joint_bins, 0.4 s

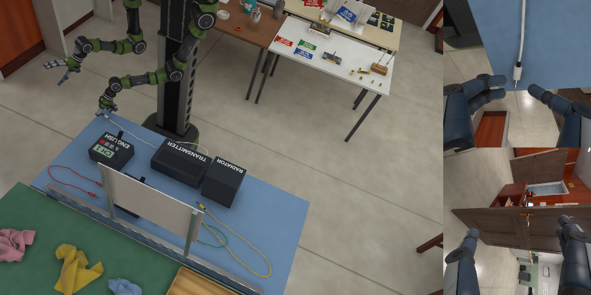R joints 25 -10 125 0 -80 0, 529 -431 287, 88 -41 -26, 23 -11 97, 126, tips 0 -75 146, 12 74 147, -12 74 147. L joints -48 15 70 -19 -50 -132, 449 -189 41, -7 -18 -98, 98 -21 -3, 31, tips 0 25 130, 12 -24 130, -12 -24 130. Torso joints 738. Base. Camera 1566 795 1631, -61 -12 -78, -39 91 16

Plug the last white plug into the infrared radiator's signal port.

128 128 128 128 128 128 255 128 128 128 128 128 128 128 128 128 129 132 105 127 148 128 64 128 128 128 128 128 128 128 128 128 128 128 128 128
